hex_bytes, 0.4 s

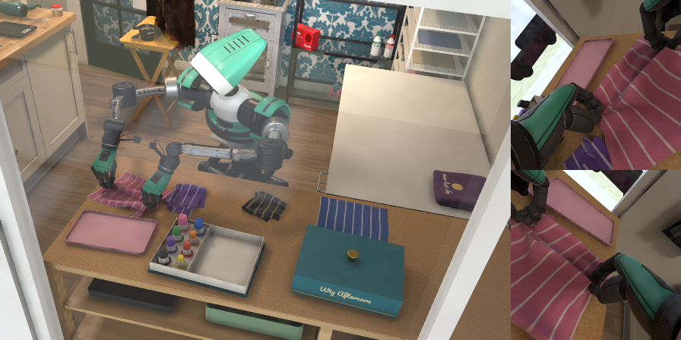R -464 1173 1463, 3 100 3, -29 4 -96, 0, tips 16 43 122, 23 55 125, 6 54 123, -10 42 56, -22 42 51. L -288 1174 1371, 2 100 4, 65 -5 76, 0, tips 16 -46 121, 23 -57 125, 6 -53 123, -11 -43 56, -22 -42 51. Base. Camera 1993, 4 59 81, 100 -7 0

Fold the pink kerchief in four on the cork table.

7FE7F9733800800800FFF8008008008008008008008008007F68137FB800800800801810726800800800FFF7FD7FE7F38008008007F9810807800800800800800800800800800
